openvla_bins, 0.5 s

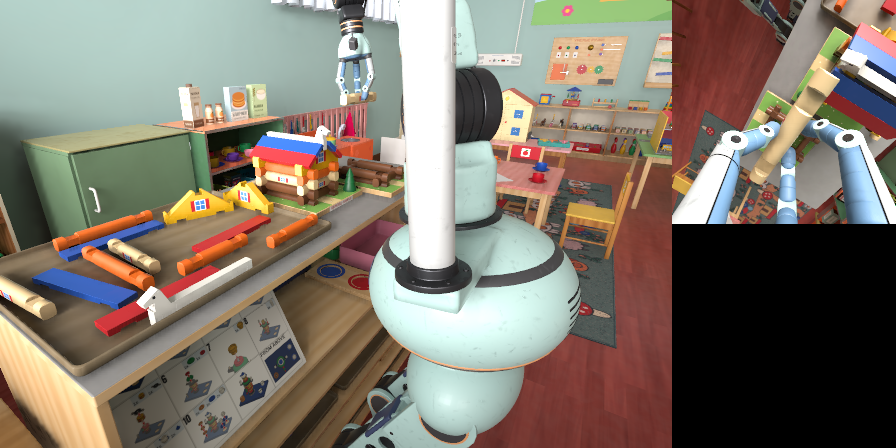R 65 -356 1038, 14 95 28, -82 -5 58, 30, tips 0 -13 149, 21 18 148, -20 18 147. Base. Camera 1197, 1 -92 -40

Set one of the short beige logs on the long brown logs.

188 143 193 129 128 128 27 128 128 128 128 128 128 128 128 128 128 128 128
